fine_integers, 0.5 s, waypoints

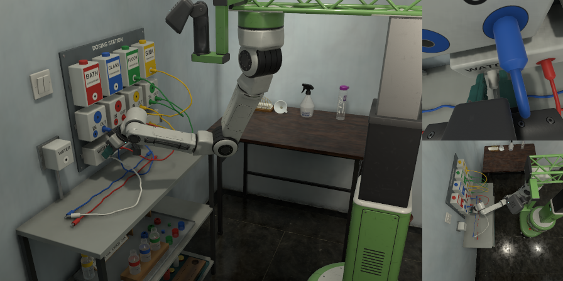R 936 45 116, 68 -2 -73, -2 -100 0, 23. Base. Camera -60 1290 842, 37 -84 -40, -92 -39 -2
93602,4491,11639,29150,-255,11410,2291,0,0,0

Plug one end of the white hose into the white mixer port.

88271,9728,17404,29763,2328,11354,2296,16,5,1
